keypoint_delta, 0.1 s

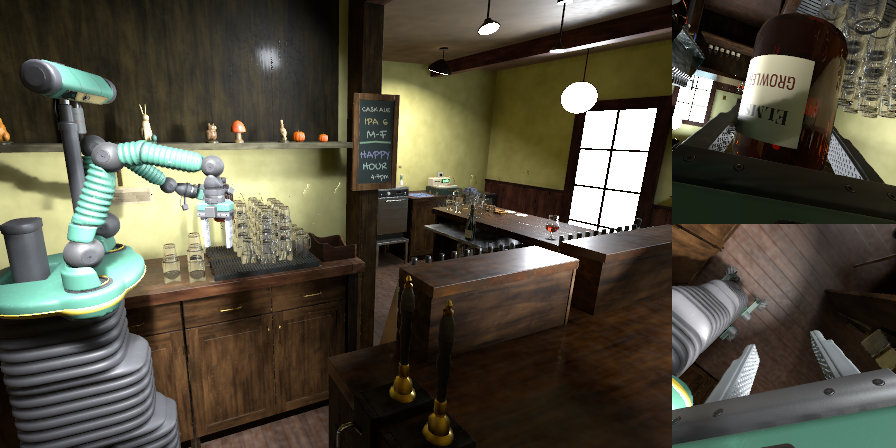R -399 373 1218, 0 100 0, 99 0 -12, 66. L -542 328 1787, 77 35 53, -57 0 82, 96. Base. Camera 732, 0 24 97, 100 -1 0

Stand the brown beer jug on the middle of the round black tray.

R499500499500499500500499500 L467498533482498505490497536
